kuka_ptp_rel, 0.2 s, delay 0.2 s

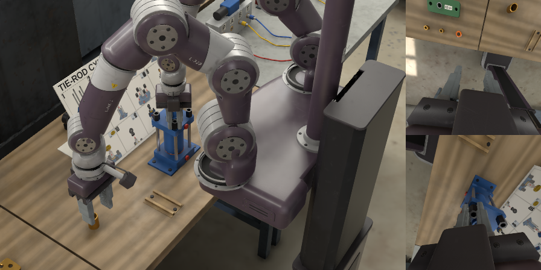R joints -23 36 30 101 2 14 -105, 379 -49 175, -1 1 -100, 80 60 0, 16. L joints 45 -1 39 115 0 26 -45, 255 386 303, 0 0 -100, 0 -100 0, 46. Torso joints 887. Base. Camera -432 974 1321, 42 -60 -67, -82 -57 0

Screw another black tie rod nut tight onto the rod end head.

R: PTP_REL {A1 -0.03, A2 -0.08, A3 0.16, A4 -0.04, A5 -0.17, A6 -0.22, A7 24.87}
R: GRIP(0.0)
